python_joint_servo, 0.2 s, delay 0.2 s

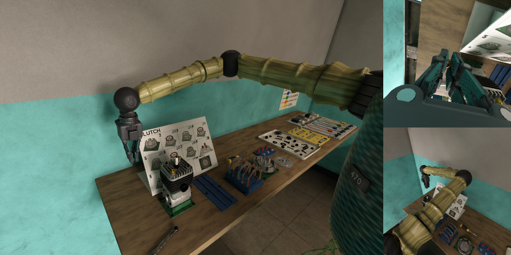R joints 96 40 72 93 94 76 -86, 814 -188 232, 2 0 -100, -68 -74 -1, 8. Torso joints 811. Base. Camera 453 347 642, 21 -89 -41, -97 -24 4
arm.servo_j([1.683, 0.698, 1.262, 1.615, 1.634, 1.321, -1.501])
arm.gripper.move(0.008)
torso.move(0.811)
base.move(0.000, 0.000, 0.000)

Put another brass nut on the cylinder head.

arm.servo_j([1.739, 0.858, 1.277, 1.912, 1.613, 1.380, -2.186])
arm.gripper.move(0.000)
